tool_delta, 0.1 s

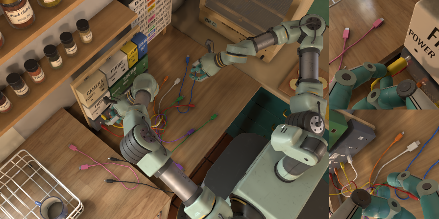R 143 1146 757, -62 77 15, 74 64 -19, 20, tips 0 28 100, 12 7 147, -12 7 147. L -192 1160 532, -64 74 -23, -59 -27 76, 14, tips 0 -28 101, 8 0 145, -9 -1 144. Base. Camera 1333, 2 89 45, 100 -2 0

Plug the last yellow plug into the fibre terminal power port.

R500500500500500500501t500501502i500500500m499499500 L499503504500500500499i484500492m515504492 B500500500
